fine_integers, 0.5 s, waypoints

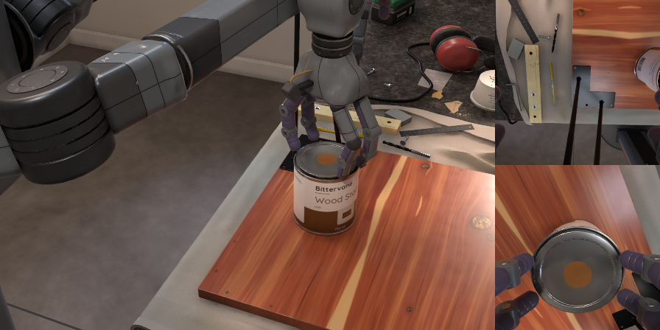R 577 277 162, 0 0 -100, -91 42 0, 85, tips 22 -53 176, 22 52 176, -22 52 176, -22 -52 176. L 561 484 279, 0 0 -100, 0 -100 0, 151, tips 22 88 176, 22 -88 176, -22 -88 176, -22 88 176. Camera 838 -586 788, -34 73 -59, 91 40 -3
57663,27653,16162,-16846,26514,-14,8532,2229,-5259,17559,2211,5193,17594,-2211,5195,17614,-2211,-5205,17588,56063,48406,27927,31409,12,-15,15130,2211,8760,17589,2211,-8766,17586,-2211,-8766,17586,-2211,8768,17585

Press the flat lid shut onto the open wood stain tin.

57446,27567,18197,-16853,26531,-57,11534,2228,-6747,17561,2211,6743,17596,-2211,6740,17614,-2211,-6745,17590,56048,48362,27940,31413,12,-19,15130,2211,8760,17589,2211,-8766,17586,-2211,-8766,17586,-2211,8768,17585
